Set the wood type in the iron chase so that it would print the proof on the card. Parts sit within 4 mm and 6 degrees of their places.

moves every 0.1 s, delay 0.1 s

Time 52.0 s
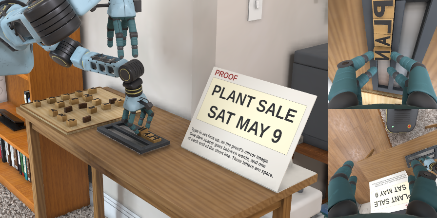C520 R473577587500600500470500595112t519434631i519566631m481566631r481434631e442546521 L478672682509598516423517438030t518523631i519476631m481480630r481518630e409611715

L504506502490500511500t500497499i500506498
L504504501494500508500i500508498m500502499r500498499
L503501499i500507498
hold
Lt500495499i500507498m500502499r500498499
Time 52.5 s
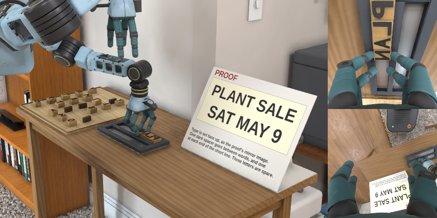C520 R473577587500600500470500595112t519434631i519566631m481566631r481434631e442546521 L479674682497600507422502437030t518523631i519477631m481482630r481516630e413610713

Lt500494499i500509498m500503499r500497499
hold
hold
L499500500499500499500t500496499i500507498
L499500500498500498500t500499499i500502499m500499500r500501500
L499500501497500498500t500501500i500499500m500498500r500502500
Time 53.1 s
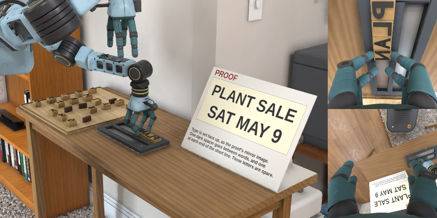C520 R473577587500600500470500595112t519434631i519566631m481566631r481434631e442546521 L479674682498600506422502437030t518523631i519477631m481485629r481514629e413610713

L499500501497500498500t500503500i500497500m500496500r500504500
L499499501t500505500i500495500m500494500r500506500
L498496501t500507500i500493500m500490502r500511502
L498489501t500504500i500496500m500490502r500511502
L496482504500500499500r500509502
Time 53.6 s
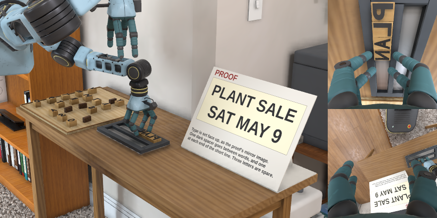C520 R473577587500600500470500595112t519434631i519566631m481566631r481434631e442546521 L479673682500600503422502437043t518530631i519470631m481476630r481523630e411610714

L489477513m500495501r500506501
L480477525500501500500
L466483542500502501500e470496542
L455490557
L445496568500503501500
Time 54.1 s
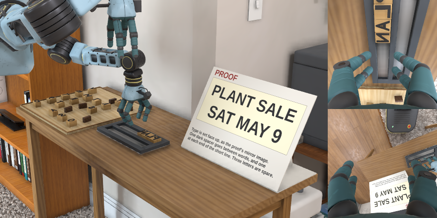C520 R473577587500600500470500595112t519434631i519566631m481566631r481434631e442546521 L473666689500600503422502438043t518530631i519470631m481471631r481529631e406610722

L441498573500503502500
L438499575501503502500
L438499576501503502500
L438500576501503502500
L438499576501504502500
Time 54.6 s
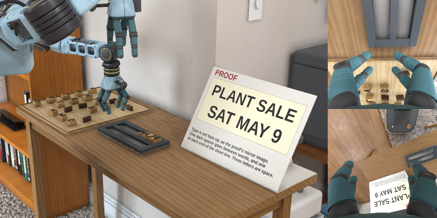C520 R473577587500600500470500595112t519434631i519566631m481566631r481434631e442546521 L448666720500600504419502441043t518530631i519470631m481471631r481529631e377601746

L438500576
L439499575501504502500
L439499575
L439498574501503502500
L440498575501503501500
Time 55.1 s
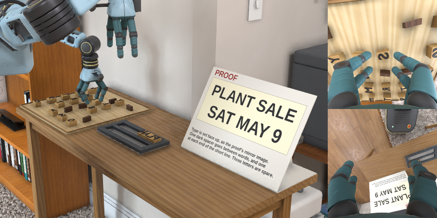C520 R473577587500600500470500595112t519434631i519566631m481566631r481434631e442546521 L426666746498600504417501444043t518530631i519470631m481471631r481529631e360582755

L439498575501503501500
L440499575501503501500
L440501574501503501500
L445505569501503501500
L450509562
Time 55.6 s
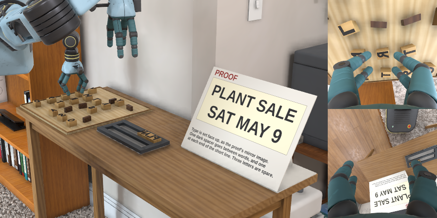C520 R473577587500600500470500595112t519434631i519566631m481566631r481434631e442546521 L401667777497600504415500448043t518530631i519470631m481471631r481529631e353557756

L463509546502502501500
L475508529
L487504514
hold
L498500501
